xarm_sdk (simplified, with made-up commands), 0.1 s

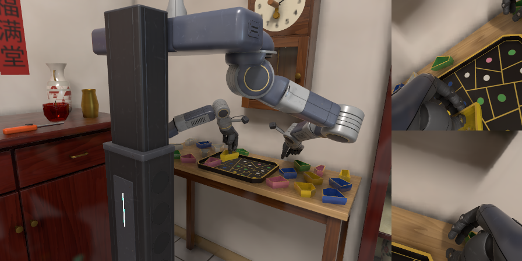R 644 -134 66, 26 40 -88, 96 -8 25, 12, tips 16 33 124, 24 60 125, 7 61 126, -10 40 66, -21 39 60. L 482 63 80, -7 -1 -100, -99 -14 7, 0, tips 15 -39 124, 24 -52 125, 6 -54 125, -10 -42 56, -22 -42 51. Base. Camera -550 -532 452, 77 60 -22, 62 -79 1
right.set_servo_cartesian([644.0, -134.1, 65.7, 164.0, -23.8, 92.1])
right.set_gripper_position(109)
right.move_thumb(15.5, 33.2, 124.5)
right.move_index(24.2, 60.4, 125.1)
right.move_middle(6.6, 60.6, 125.6)
right.move_ring(-9.8, 40.0, 66.0)
right.move_little(-21.5, 38.6, 59.7)
left.set_servo_cartesian([482.0, 62.6, 80.5, 175.9, 0.1, -82.1])
left.set_gripper_position(0)
left.move_thumb(15.1, -38.9, 124.1)
left.move_index(23.9, -52.4, 125.2)
left.move_middle(5.7, -53.7, 124.8)
left.move_ring(-10.5, -42.1, 56.1)
left.move_little(-22.0, -41.6, 51.2)
base.move(0.0, 0.0, 0.0)

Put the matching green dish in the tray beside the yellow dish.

right.set_servo_cartesian([679.0, -176.5, 64.6, 163.4, -25.7, 77.8])
right.set_gripper_position(114)
right.move_thumb(15.6, 33.8, 124.6)
right.move_index(24.2, 60.8, 125.2)
right.move_middle(6.6, 60.6, 125.7)
right.move_ring(-9.8, 40.0, 65.9)
right.move_little(-21.0, 39.1, 59.3)
left.set_servo_cartesian([471.8, 24.4, 76.9, 175.3, -0.3, -87.3])
left.move_thumb(16.2, -53.0, 118.7)
left.move_index(22.0, -45.9, 122.5)
left.move_middle(5.9, -47.8, 122.1)
left.move_ring(-10.1, -41.7, 56.4)
left.move_little(-21.4, -41.2, 51.4)
base.move(0.0, -0.1, 0.0)
